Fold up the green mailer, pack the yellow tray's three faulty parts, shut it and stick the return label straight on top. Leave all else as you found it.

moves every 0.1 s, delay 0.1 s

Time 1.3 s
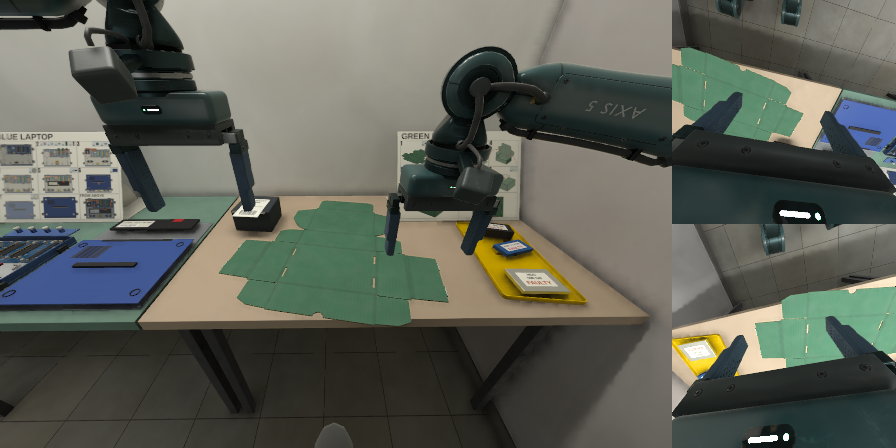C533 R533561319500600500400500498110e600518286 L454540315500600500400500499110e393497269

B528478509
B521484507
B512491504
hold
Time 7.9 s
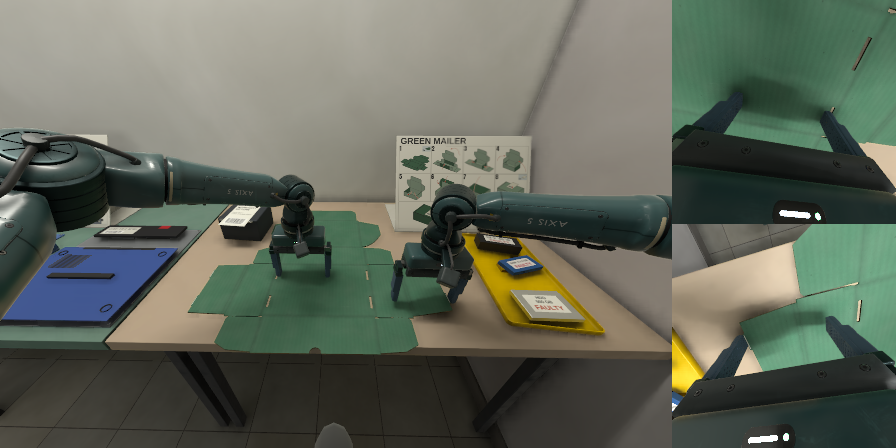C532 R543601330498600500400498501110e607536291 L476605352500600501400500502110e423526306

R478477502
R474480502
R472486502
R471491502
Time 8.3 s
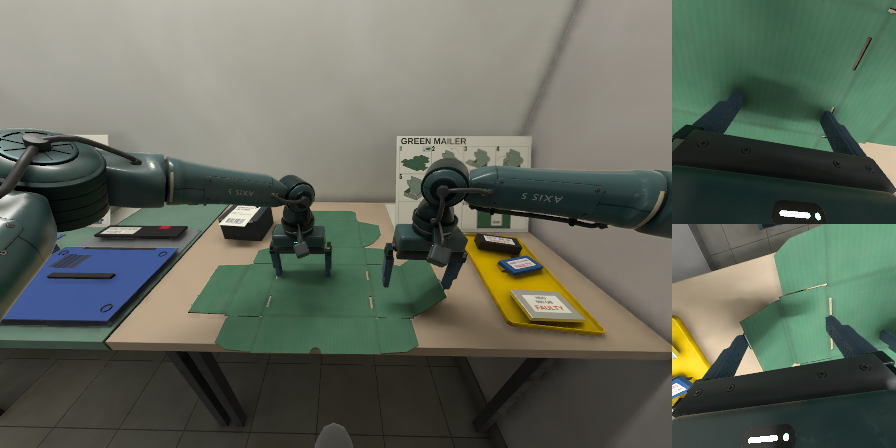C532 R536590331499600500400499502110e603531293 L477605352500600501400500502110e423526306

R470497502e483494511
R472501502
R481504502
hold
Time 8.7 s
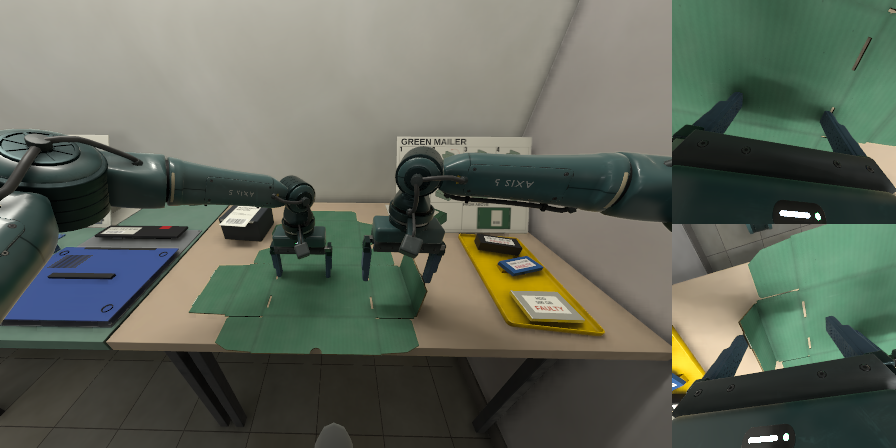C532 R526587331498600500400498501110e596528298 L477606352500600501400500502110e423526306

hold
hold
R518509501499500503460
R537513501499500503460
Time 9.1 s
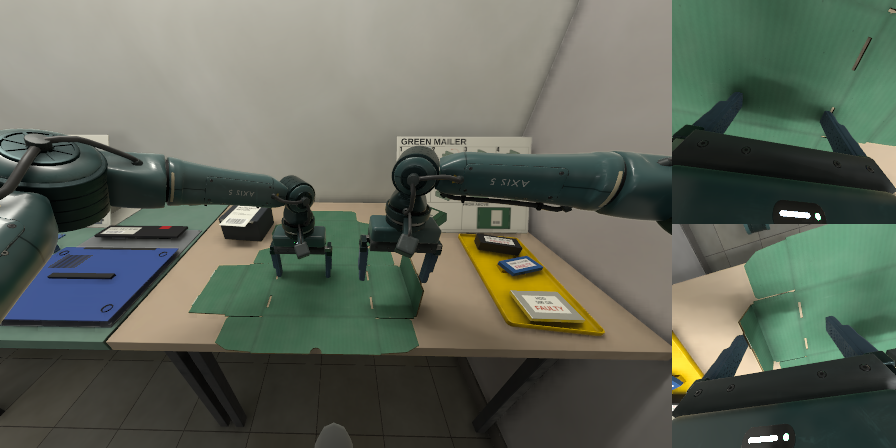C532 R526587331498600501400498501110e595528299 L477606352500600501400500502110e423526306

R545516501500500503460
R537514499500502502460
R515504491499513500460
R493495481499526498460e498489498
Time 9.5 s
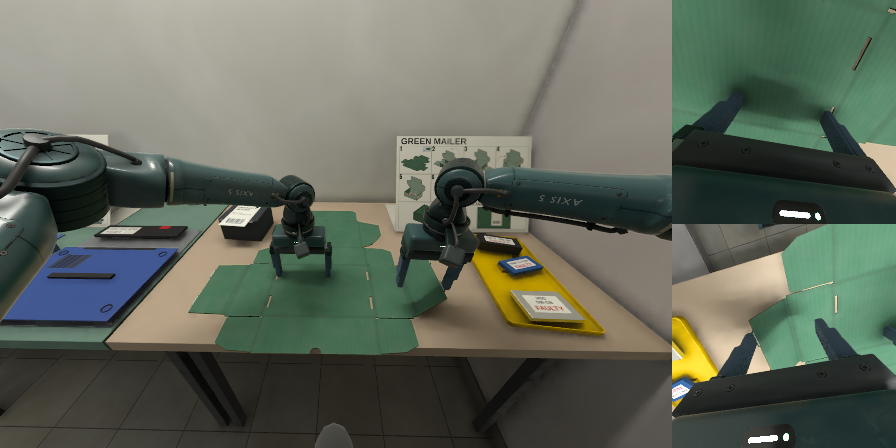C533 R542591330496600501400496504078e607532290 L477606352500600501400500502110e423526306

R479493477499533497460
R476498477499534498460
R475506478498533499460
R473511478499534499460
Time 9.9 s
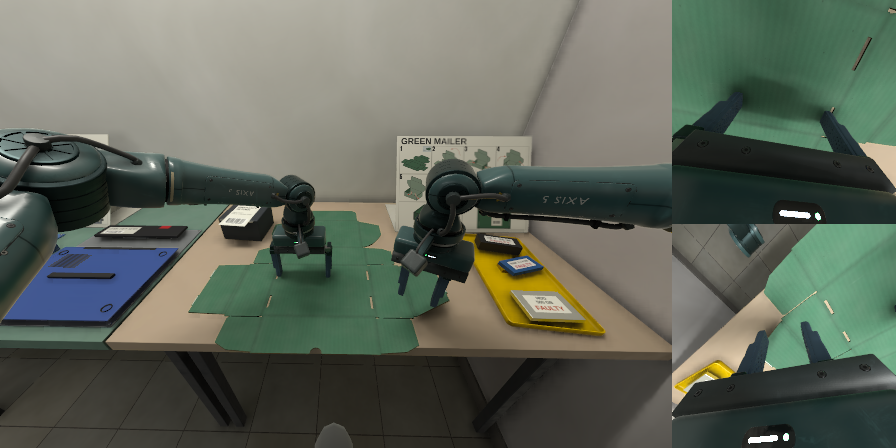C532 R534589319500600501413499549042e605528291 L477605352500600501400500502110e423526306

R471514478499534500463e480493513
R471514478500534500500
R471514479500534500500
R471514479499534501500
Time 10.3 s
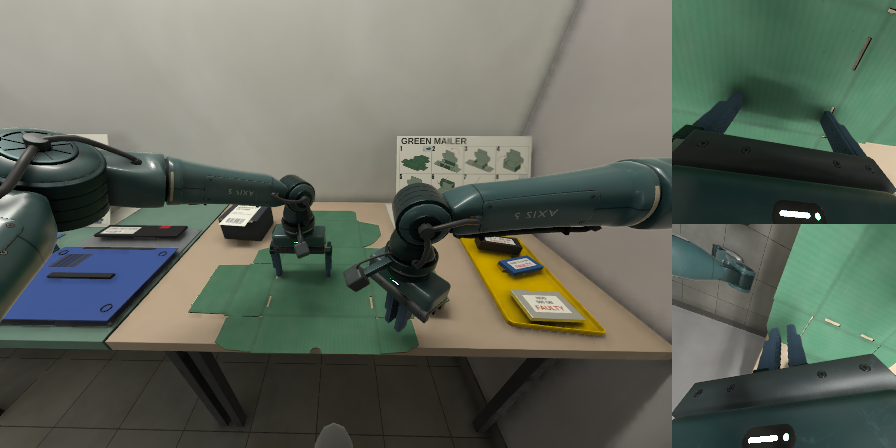C532 R522594309501600501446500584006e596525297 L477605352500600501400500502110e423526306

R471514479499534501500
R472515480500533500500
R478518485500526500500
R485521492499517501500e480505509
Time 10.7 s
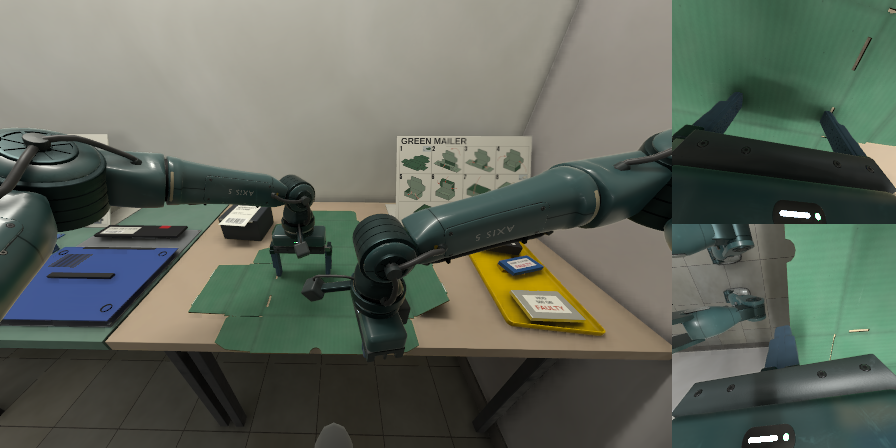C532 R510600300501600501490499599000e583524303 L477605352500600501400500502110e423526306

R492523498499509501500e487508507
R496521502e492508505
R499513503e497505502
R500505503e499501500
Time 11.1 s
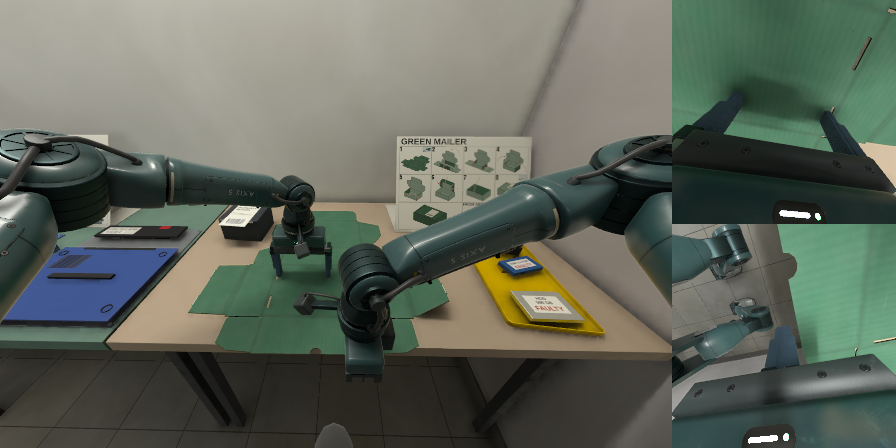C532 R507609299500600500501500600000e577527306 L477606352500600501400500502110e423526306

Re500501500
hold
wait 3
R500501502
R500502503
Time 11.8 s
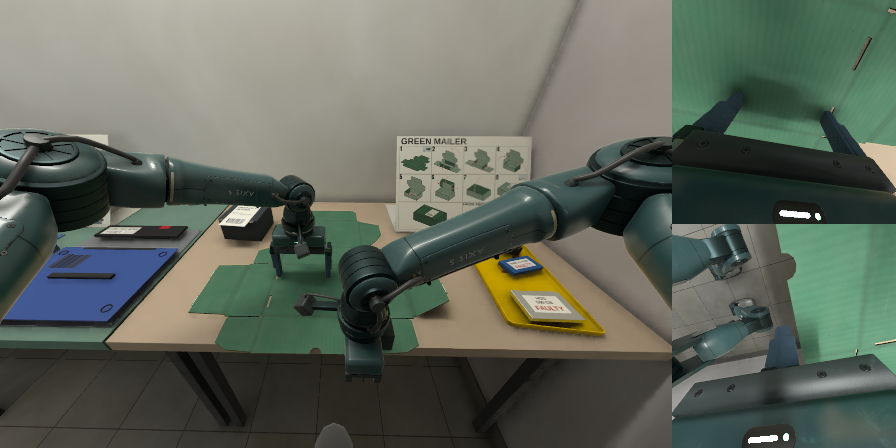C532 R507609299500600500501500600000e577527306 L477606352500600501400500502110e423526306

hold
hold
hold
R500501509 L500517499
R500500516 L500517498
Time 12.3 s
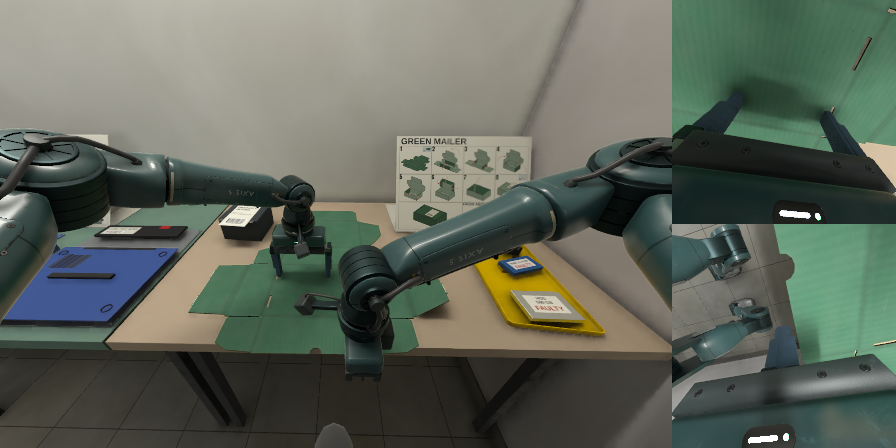C532 R507609299500600500501500600000e577528307 L477606352500600501400500502110e423526306

R500499514
R500497510
R498493507
R498489507
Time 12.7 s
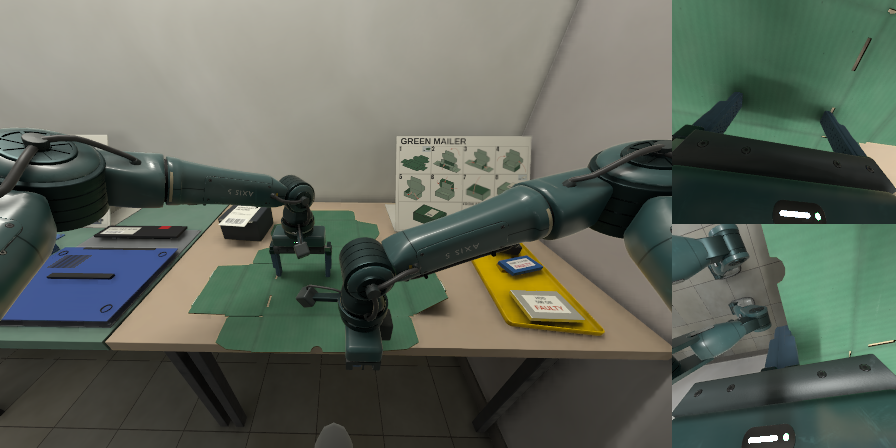C532 R507609302500600499501501600000e578528306 L477606352500600501400500501110e423526306

R498485508502500502500
R498481509501500503500
R498478512501500507500
R498477515501500511500
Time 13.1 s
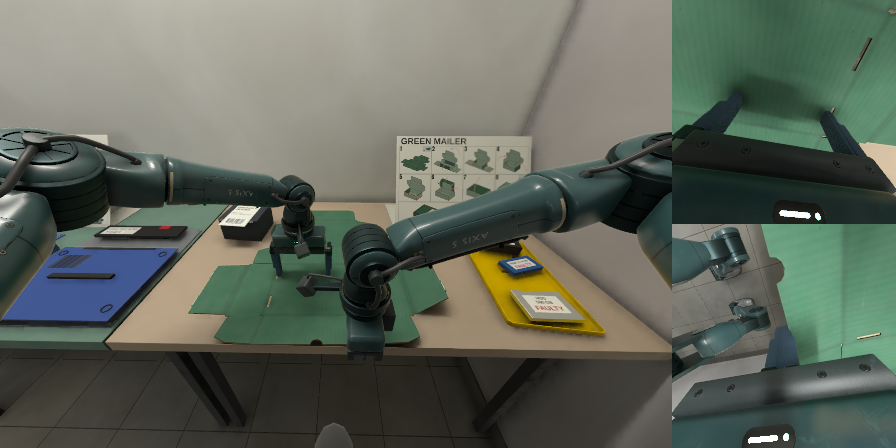C533 R507603303499600499501501600000e580526305 L477606352500600501400500501110e423526306

R499478518502500514500
R499481520501500514500
R500484522501500513500
R500488525500501513500
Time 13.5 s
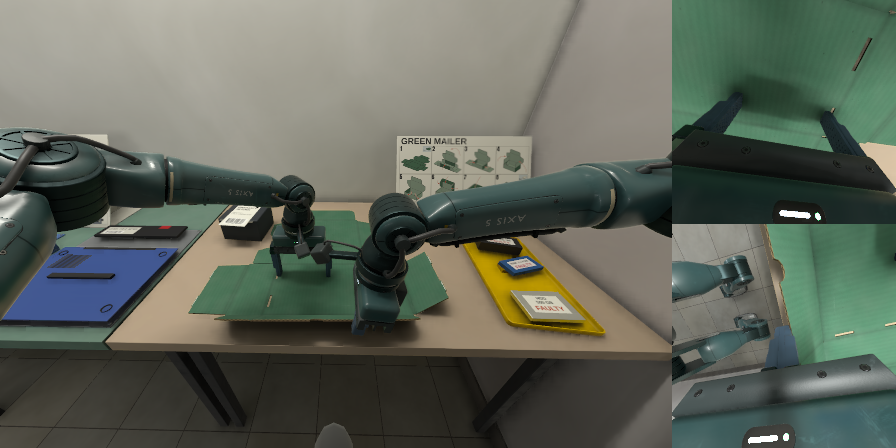C533 R507594309482598500501500600000e590527301 L477606352500600501400500501110e423526306

R500494527500501514500
R501499529501500514500
R501504528501500513500
R502507526500501511500e511515495
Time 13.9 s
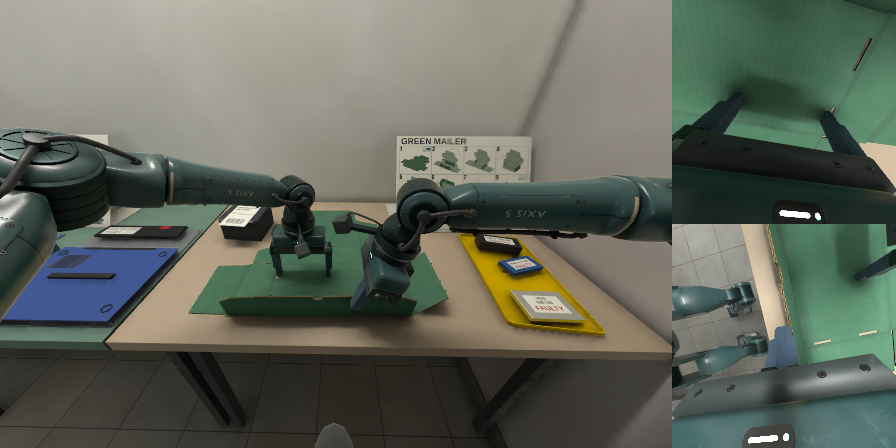C532 R506591319463593500500500600000e599533297 L477606352500600501400500501110e423526306

R501510523500501507500e503509499
R501512521e499507502
R501514517
R501513513
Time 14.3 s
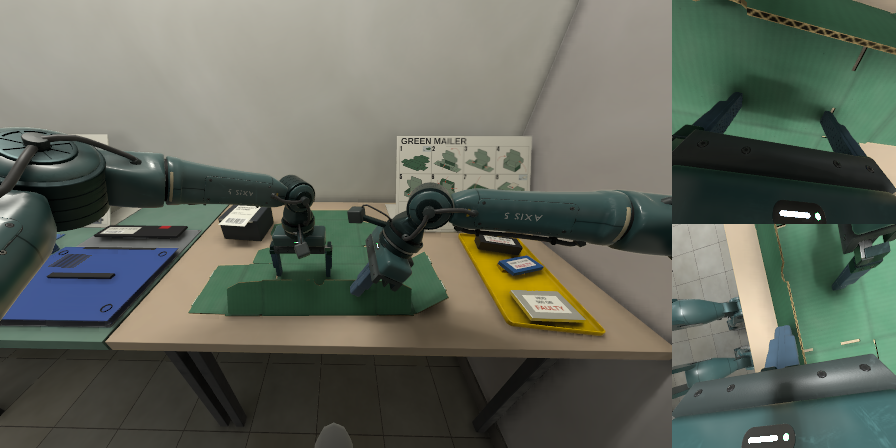C532 R507593328453588500501500600000e601537297 L477605352500600501400500501110e423526306

R501511508
hold
R501500496
R501493487500500498500
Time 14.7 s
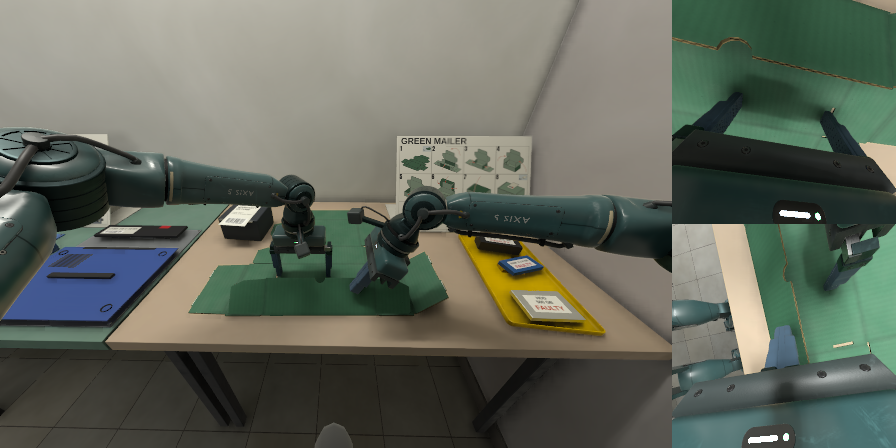C532 R507595331452588501501500600000e600539298 L477605352500600501400500501110e423526306

R500490476500500494500
R500492469499500488500
R499498463499500483500
R500503463501497482500
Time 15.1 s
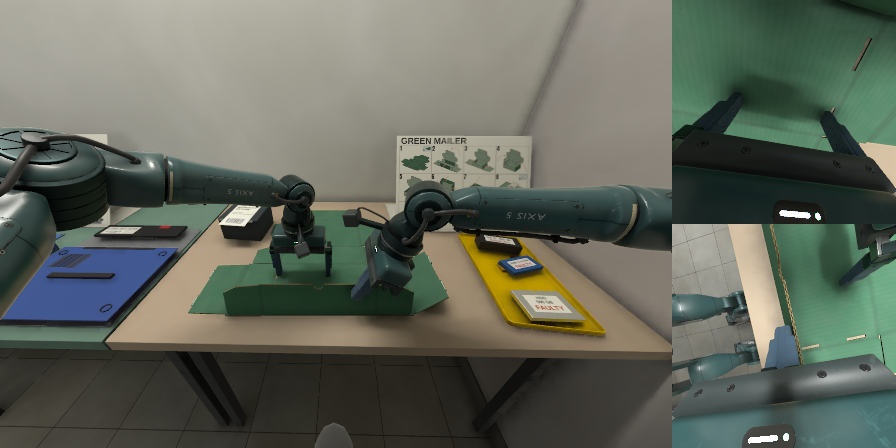C533 R507592322460592501501500600000e600534297 L477605352500600501400500501110e423526306

R509507473507484489500e494486500
R518508487513469497500
R522507494515462502500
R521508495515460503500
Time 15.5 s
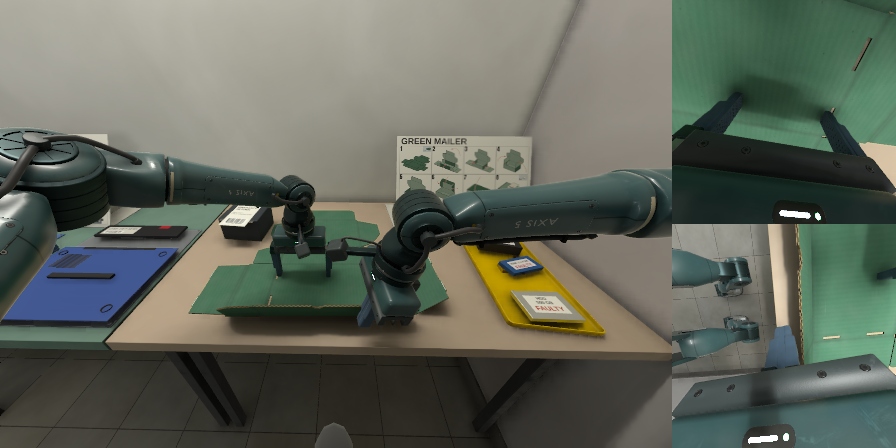C533 R510593310475597504479490597000e598528296 L477606352500600501400500501110e423526306

R520509497516459501500
R520510500516459498500e521509482
R519511504516460495500e514504486
R518512507516461492500
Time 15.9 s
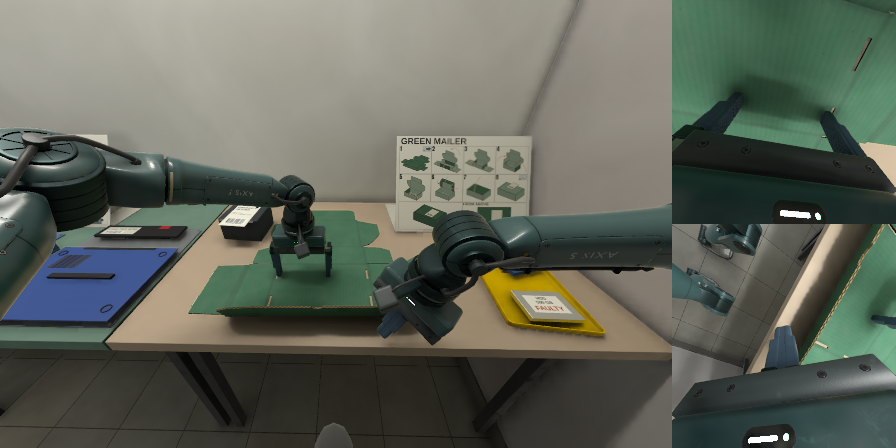C533 R519597308469595510430470564000e609534289 L477605352500600501400500501110e423526306

R518513509517461490500
R517512511516464490500
R515507517510476493500
R511501524
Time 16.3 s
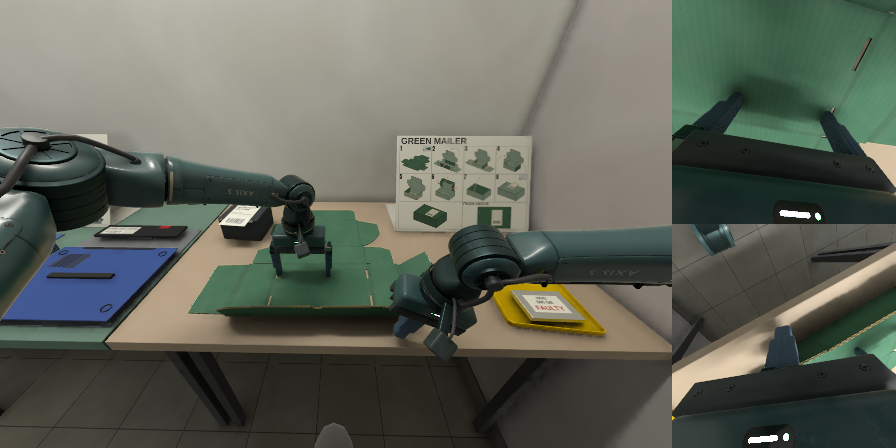C533 R527601311473595517405472509000e613536285 L477605352500600501400500501110e423526306

R505497530
R499496532e491495509
R491495531
R483494527
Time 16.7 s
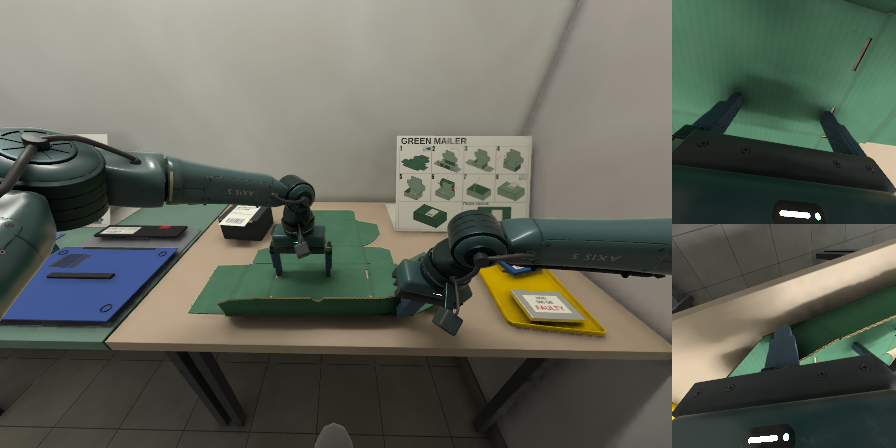C533 R529600322475595517403474501000e612536286 L477605352500600501400500501110e423526306

R476494520
R472496514
R471499506
R471504500
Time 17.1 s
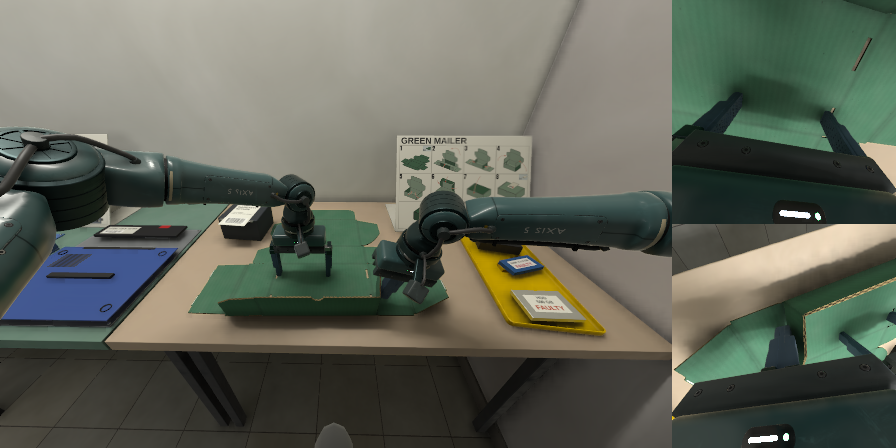C533 R520598330475595517403474501000e603534294 L477605352500600501400500501110e423526306

R474508495
R479510492
R486510491
R491509492e493499504
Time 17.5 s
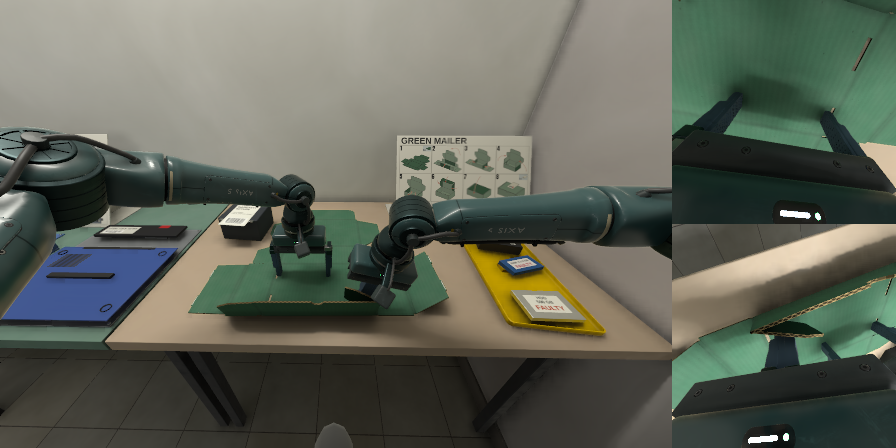C533 R510600329475595518403474501000e595534300 L477605352500600501400500501110e423526306

hold
hold
R500501501
hold
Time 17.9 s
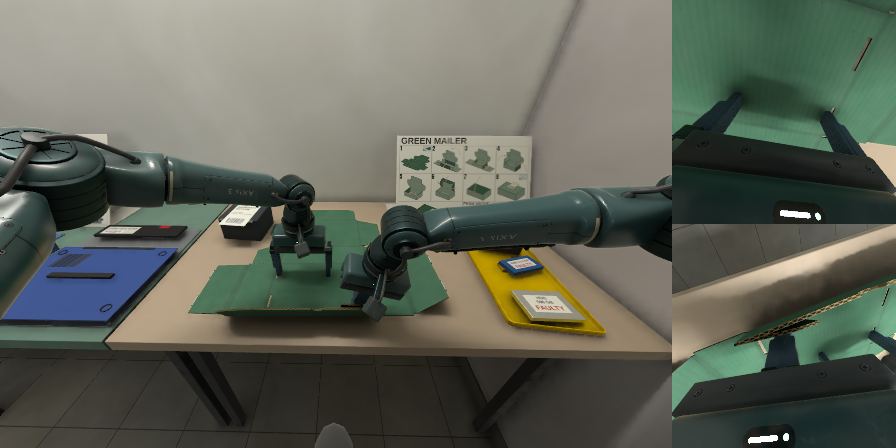C533 R507602326475595518403474501000e593533301 L477605352500600501400500501110e423526306

R501500502
R507497509500499500500
R514493516500498500500
R522491517
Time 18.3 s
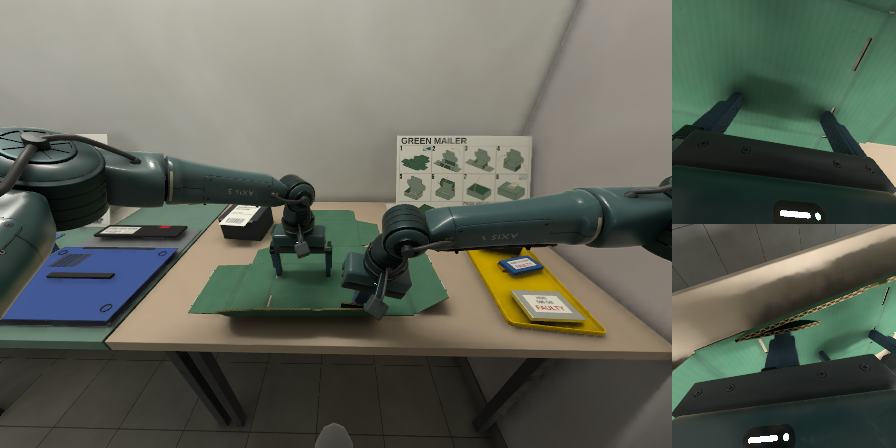C533 R509601327475595518403474501000e594533300 L477605352500600501400500501110e423526306

R528491512
R533496504
R533501501499500499500
R528503515496499494500
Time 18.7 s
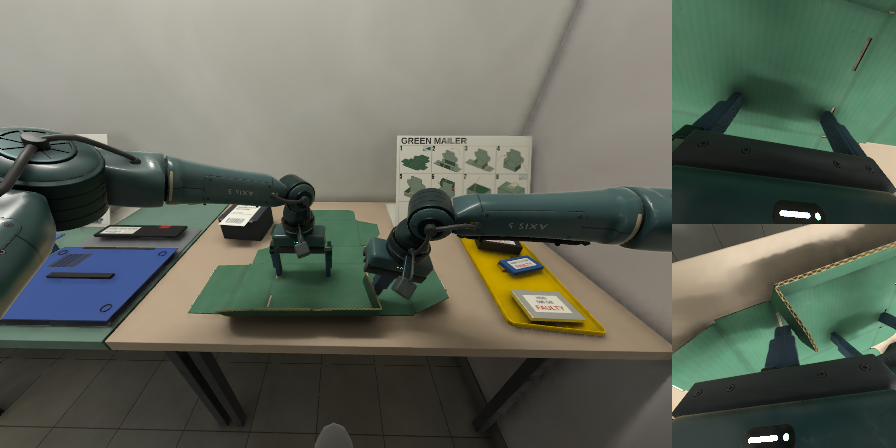C533 R520598332474595518403474499000e603534294 L477605352500600501400500501110e423526306

R521502534492499489500e484494512
R516501545490499486500e468492523
R516501546491499486500e464495524
R517504544492499489500
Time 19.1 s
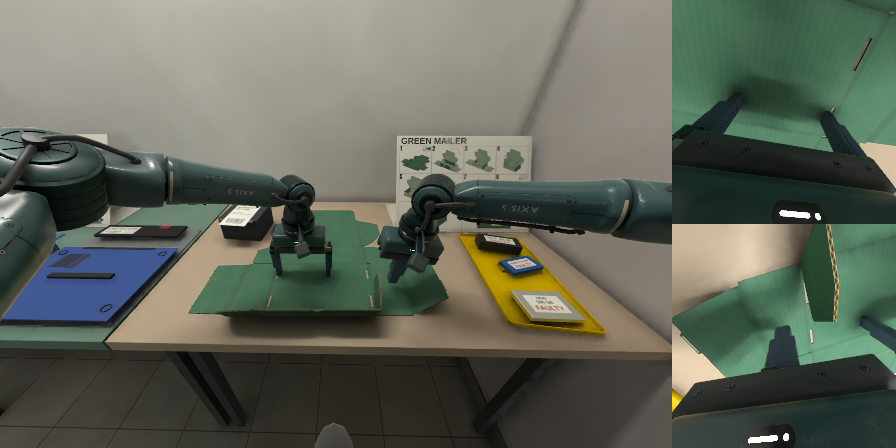C533 R530598343487599509401487500000e599533297 L477605352500600501400500501110e423526306

R517507544494499492500
R517510544497500495500
R517513541
R513517529
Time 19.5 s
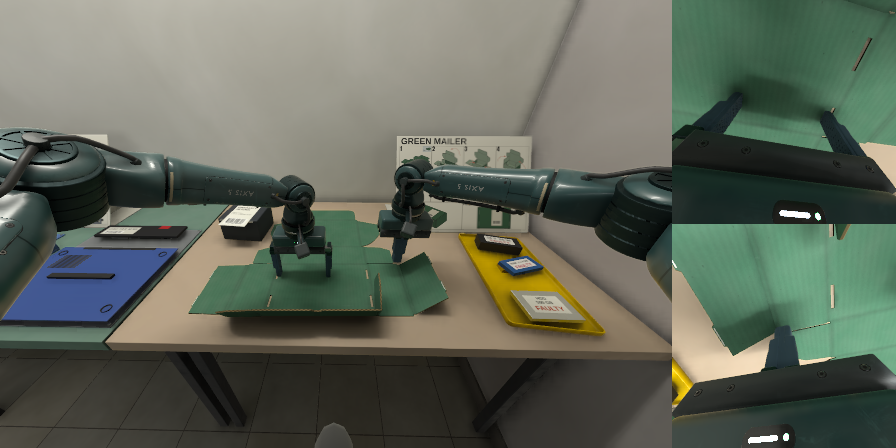C533 R537600361499600499400499499000e586535305 L477606352500600501400500501110e423526306

R506519517
R496514508
R489506504
R490500502
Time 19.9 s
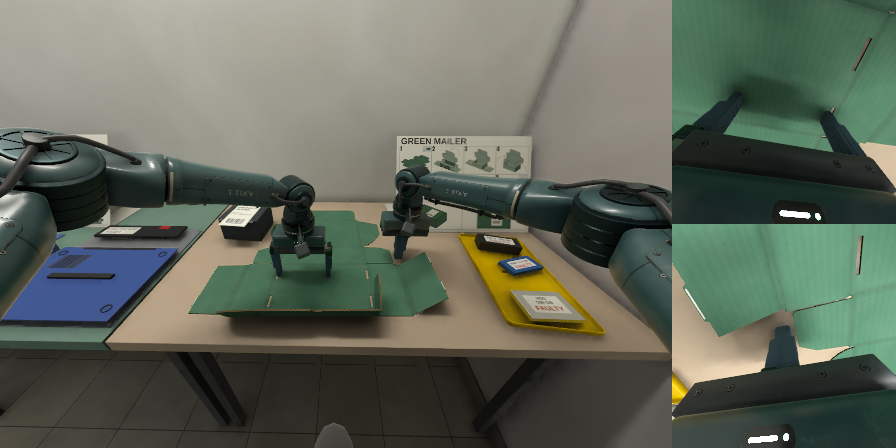C533 R539607369500600500400500499000e581540307 L477606352500600501400500501110e423526306

R495496501
R495490501
R494486501
R491482501
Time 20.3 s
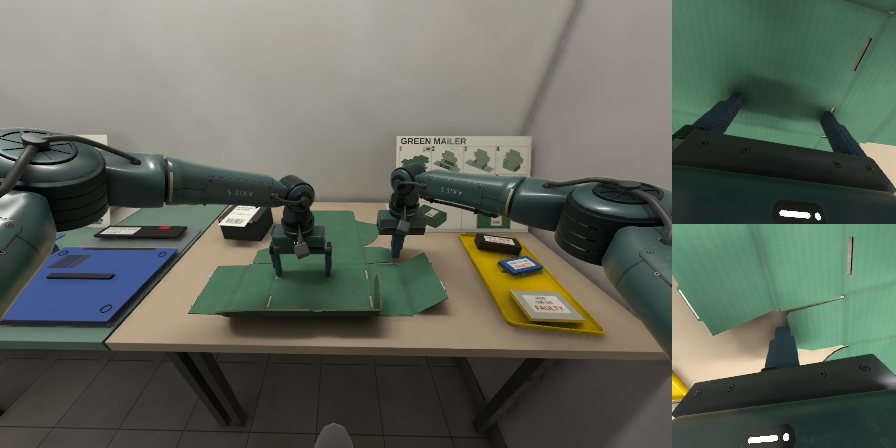C533 R538605369501600500400501500000e579539308 L477606352500600501400500501110e423526306

R487478501
R482478501
R477480501
R473485501
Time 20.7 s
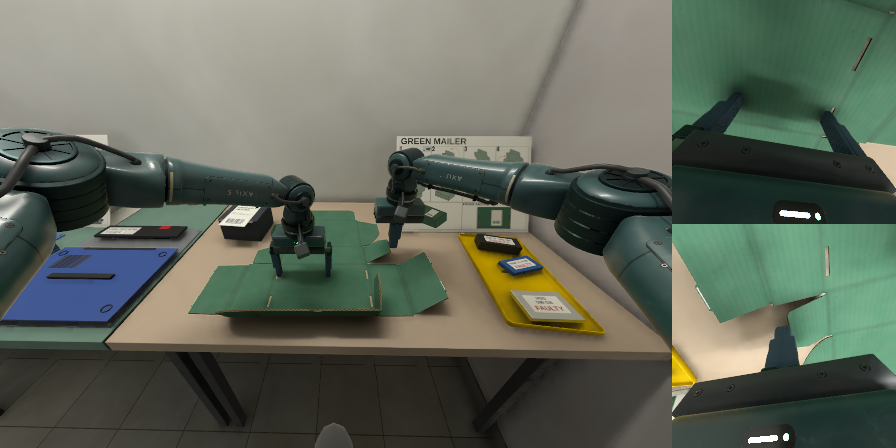C533 R534596369501600500400501500000e577535308 L477606352500600501400500501110e423526306

R470490500
R467497500500499502500
R466503500499499504500
R468511501499499509500
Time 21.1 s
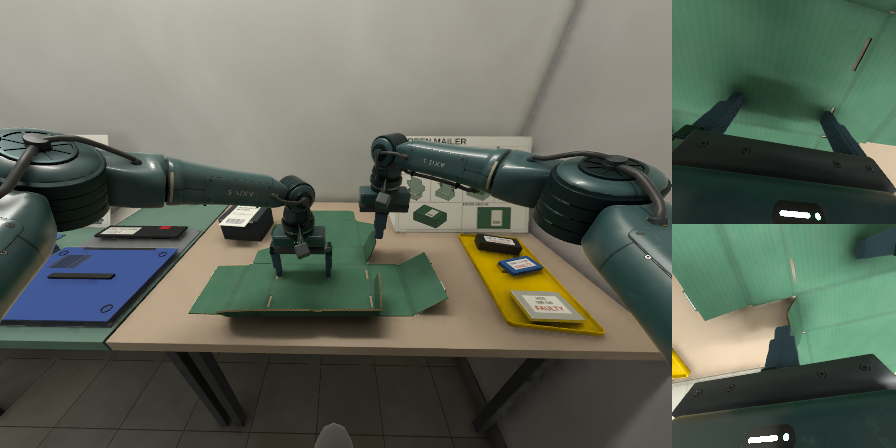C532 R523589369500600501400500500000e569533310 L477606352500600501400500501110e423526306

R471518501499500513500e498511502
R475523501499500515500
R478524501500500514500
R483526501500500510500
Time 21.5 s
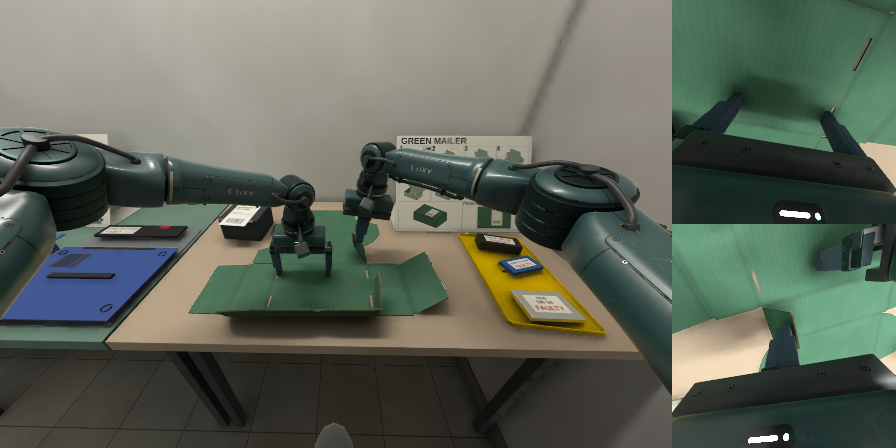C533 R511594369484599500401484500000e567536311 L477605352500600501400500501110e423526306

R489524501500500505500
R493518502500500502500
R497513502
R499508502
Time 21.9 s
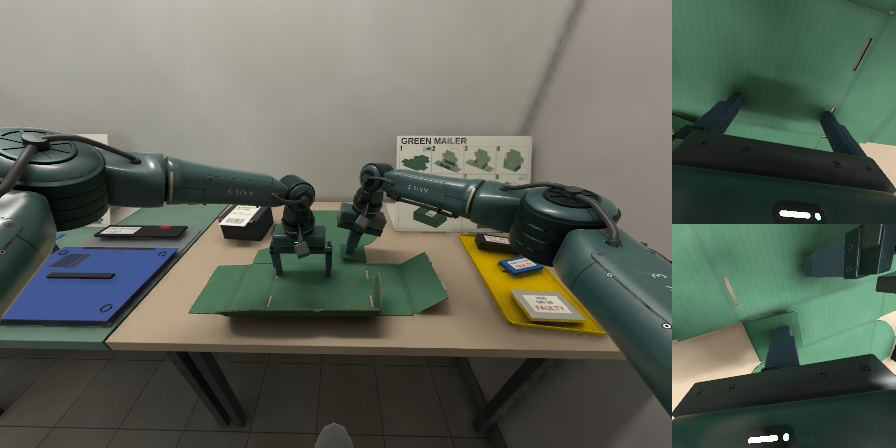C533 R506603369474597500403474499000e567543311 L477605352500600501400500501110e423526306

R500503501
R502493501
R505480501499500498500
R515468501500500492500
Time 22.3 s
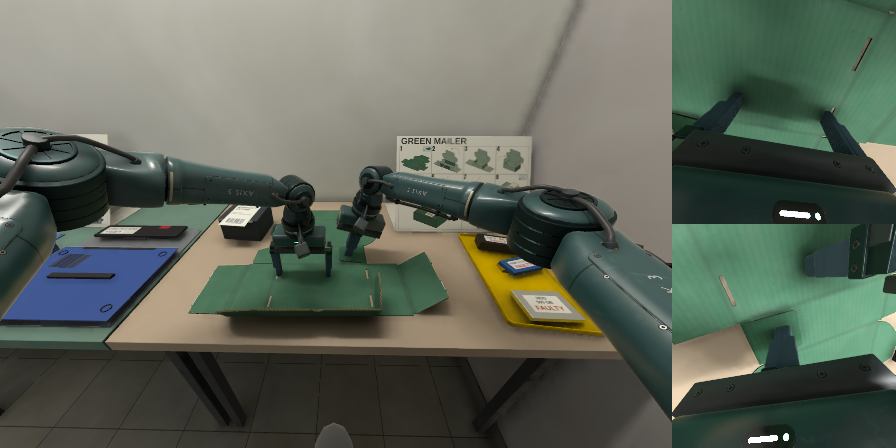C533 R506603369474597500403474499000e567543311 L477605352500600501400500501110e423526306

R525465501500500484500 L500514496
R538471501500500482500 L500497496
R542480501500500485500 L500480496
R530490500500500491500 L501476499
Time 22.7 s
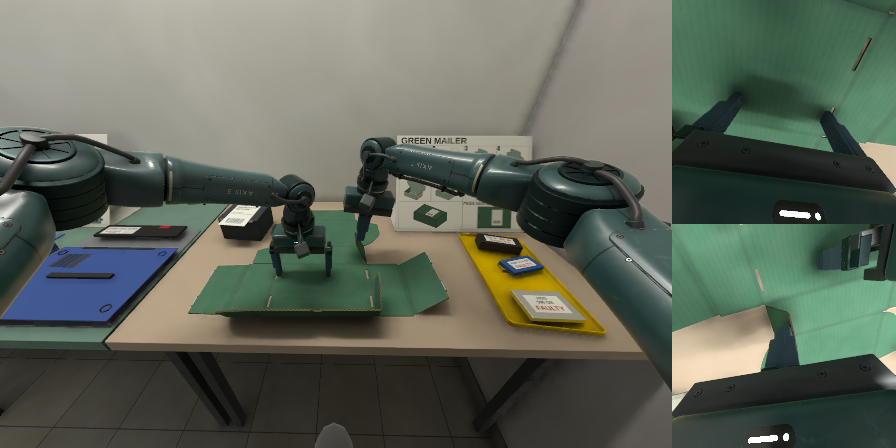C533 R516589369492600500400492499000e567533309 L477605350500600500400500502110e423525305

R511496500
hold
hold
L500500500
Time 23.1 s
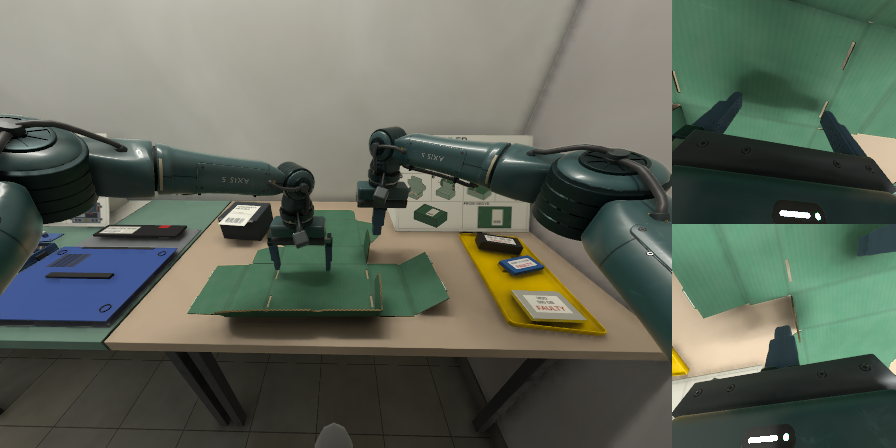C533 R523587369500600500400500499000e569531308 L477599350500600500400500502110e422522304

hold
R499501499
hold
R500500499
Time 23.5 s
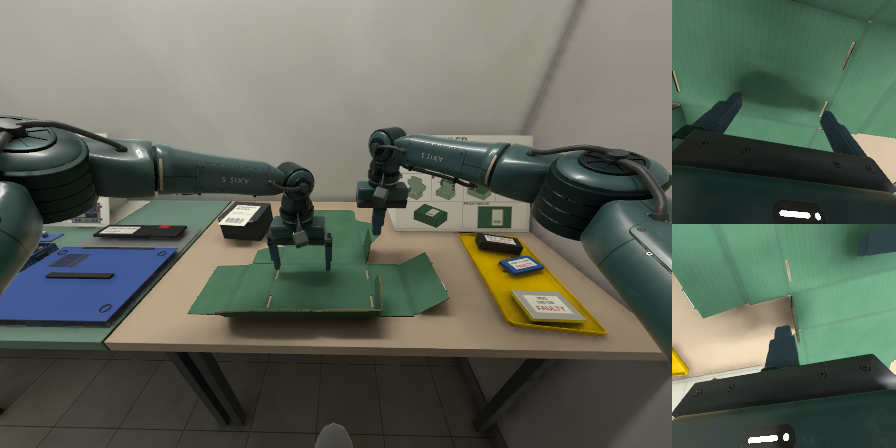C533 R523587369500600500400500499000e569531309 L477599350500600500400500502110e422523304

hold
hold
R498489483500500499540 L480495494500499500500e483491492
R494479467500500499540 L461490488e465487484
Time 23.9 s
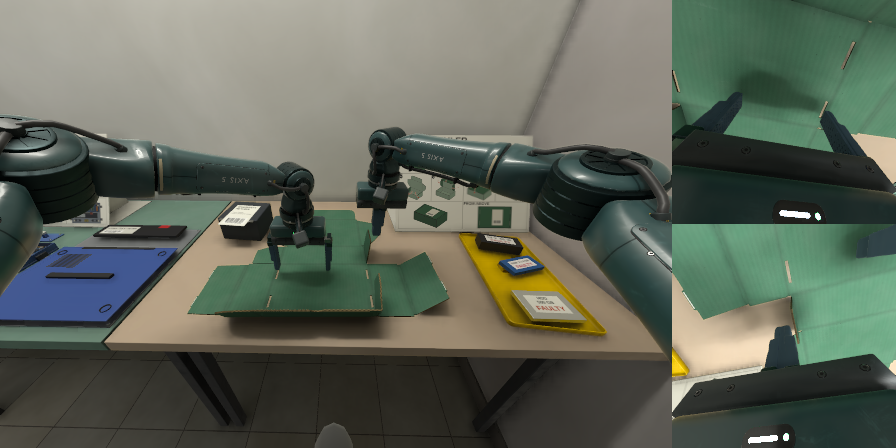C533 R523586368500600500400500500000e569531308 L476599350500600500400500502110e422523304

R483479461500500500540 L451489483e456488478
R472490465499500500540 L452495482500499499500
R463500470499500500540e488491500 L452499481
R459506474499500500540 L453502479500499499500
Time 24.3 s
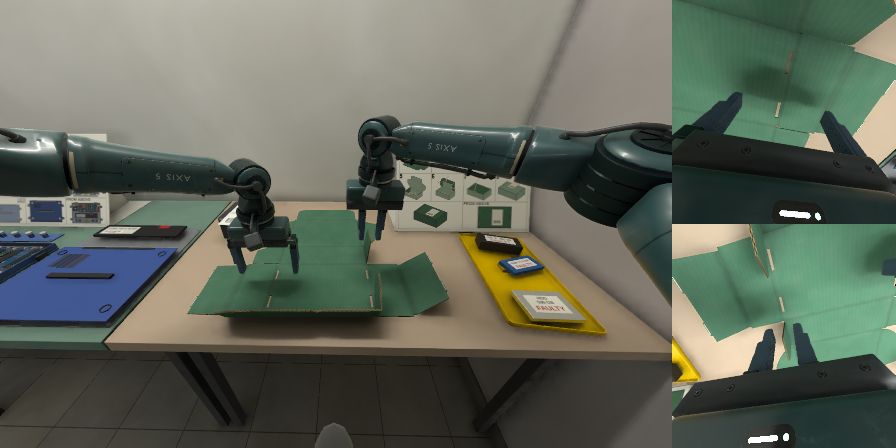C533 R515580353500600500400500500031e574525306 L457595343501600501400501500110e406518295

R462517479500500500540 L454503478499500498500e456510470
R469528484500500500540 L456506479499500498500e458518470
R481540490500500500537 L462513483
R491546496 L471520487500500499500e476521482
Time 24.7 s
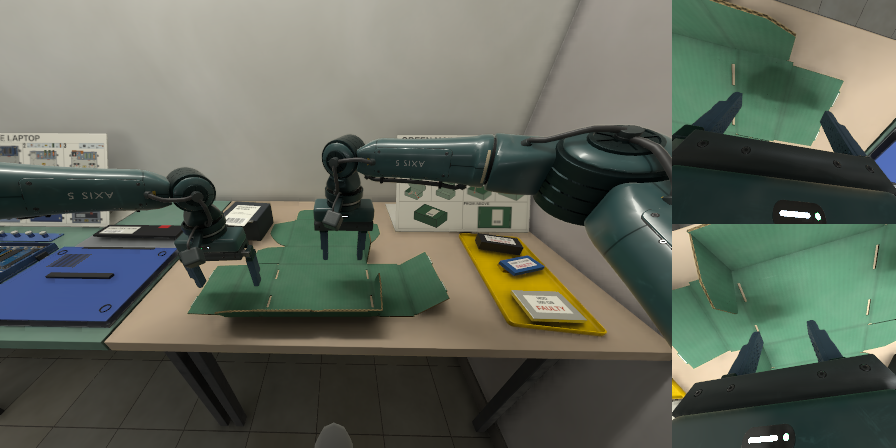C533 R500588344500600500400500499067e566525308 L438597334504600500400504500110e387522283

R497543500 L485523494e486520492
R499536501 L494521498e495515500
R500528501 L499513500
R500522500
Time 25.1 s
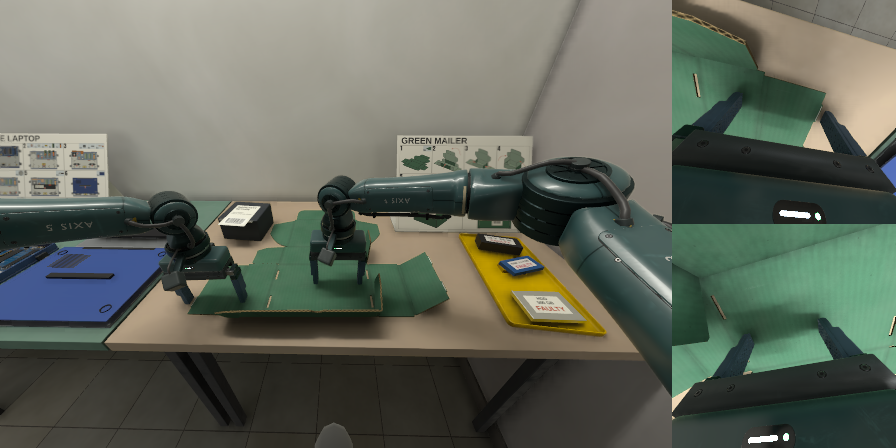C533 R499605344500600500400500500090e564534310 L432605331505600500400505500110e380530278

R500516500
hold
hold
R500517500 L507503498
R499518500 L513501497
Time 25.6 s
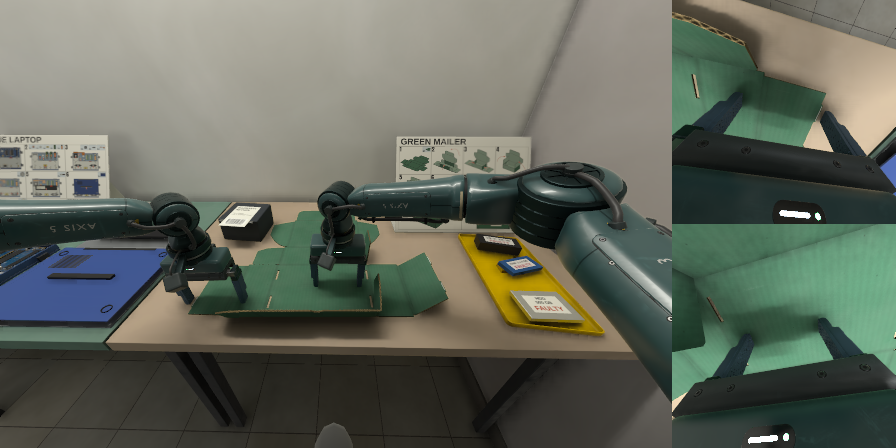C532 R498606345500600501400500500090e564535311 L432606332504600501400504500110e380530279

L513499497
L509496499
L509489500499500498500
L510484500
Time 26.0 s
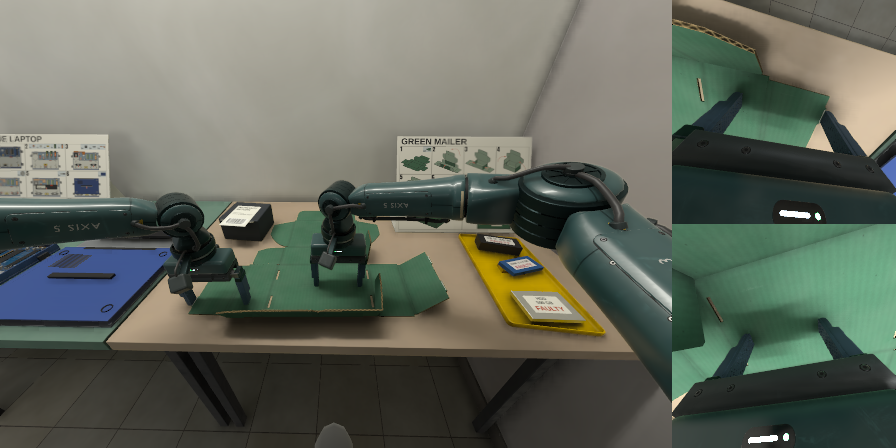C532 R499606345500600501400500499090e564535311 L434605331503600501400503500110e382529280

L514479500
L518476500
L522477500
L526481500
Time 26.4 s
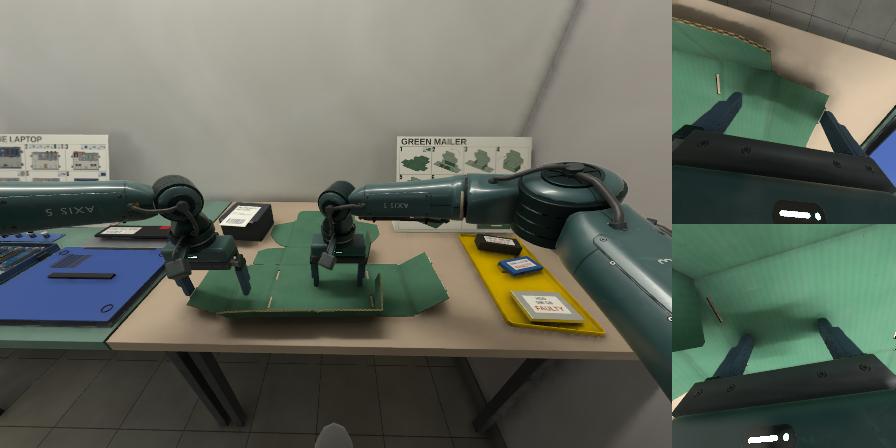C532 R499606345500600501400500499090e564535311 L436597331502600501400502500110e383526280

L528486500
L530491500e514490510
L530497500
L528501500
